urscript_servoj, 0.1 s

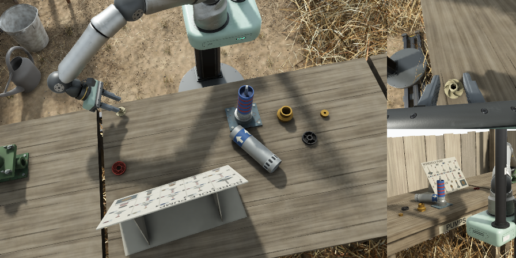R joints 56 61 -11 61 34 99 28, 391 -438 57, 12 70 -70, 98 -18 0, 40. Torso joints 465. Base. Camera 1102 -170 1124, -45 1 -89, 17 98 -8
servoj([0.9761, 1.0624, -0.1952, 1.0663, 0.5980, 1.7209, 0.4881])
rq_move(163)
set_torso([0.465])
set_base([0.000, 0.000, 0.0000])

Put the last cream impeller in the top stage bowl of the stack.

servoj([0.9773, 1.0656, -0.1955, 1.0624, 0.5988, 1.7196, 0.4885])
